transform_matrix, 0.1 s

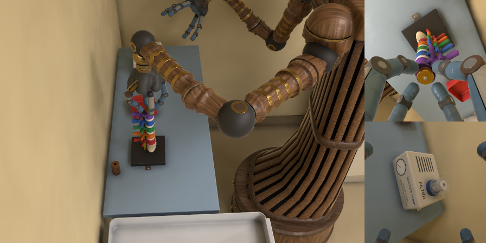R 646 -327 199, 63 59 -50, 73 -66 15, 195, tips 0 -110 179, 109 0 179, 0 109 179, -109 0 179. L 677 326 257, 0 0 -100, 92 39 0, 37, tips 0 28 179, 28 0 179, 0 -28 179, -28 0 179. Base. Camera 413 1451 1328, 9 -70 -71, -99 -12 0
right matrix: 0.240 0.735 0.634 0.646 0.467 -0.660 0.588 -0.327 0.851 0.155 -0.502 0.199; gripper: 0.195; thumb: 0.000 -0.110 0.179; index: 0.109 0.000 0.179; middle: 0.000 0.109 0.179; ring: -0.109 0.000 0.179
left matrix: -0.392 0.920 0.000 0.677 0.920 0.392 0.002 0.326 0.002 0.000 -1.000 0.257; gripper: 0.037; thumb: 0.000 0.028 0.179; index: 0.028 0.000 0.179; middle: 0.000 -0.028 0.179; ring: -0.028 0.000 0.179
base: 0.000 0.000 0.000

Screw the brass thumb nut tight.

right matrix: 0.240 0.735 0.634 0.646 0.467 -0.660 0.588 -0.328 0.851 0.155 -0.502 0.199
left matrix: -0.732 0.681 -0.002 0.677 0.681 0.732 0.001 0.326 0.002 -0.001 -1.000 0.256; gripper: 0.036
